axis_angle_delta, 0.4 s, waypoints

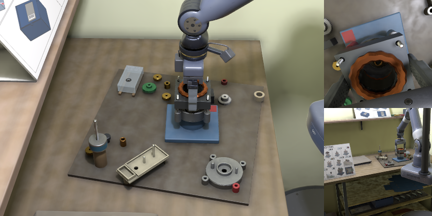R 444 -193 118, 0 1 -100, 37 93 0, 90. Camera 823 742 942, -23 -72 -65, -95 32 -2

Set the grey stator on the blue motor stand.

position: 0.0 0.0 -0.8; rotation: -0.99 0.12 -0.07 0.5; gripper: 8.0
